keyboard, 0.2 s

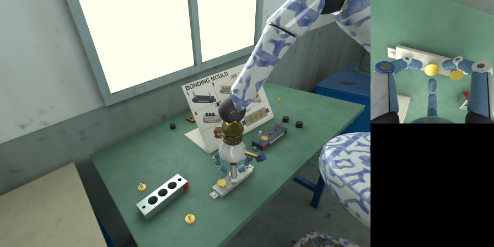R 99 524 490, 1 100 0, -93 1 -38, 44, tips 0 -30 133, 26 15 132, -26 15 133. Base. Camera 1375, -6 52 85, 99 12 0

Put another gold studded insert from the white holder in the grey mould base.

> x10 thumb 0 5 1 index -4 -3 0 middle 4 -3 0
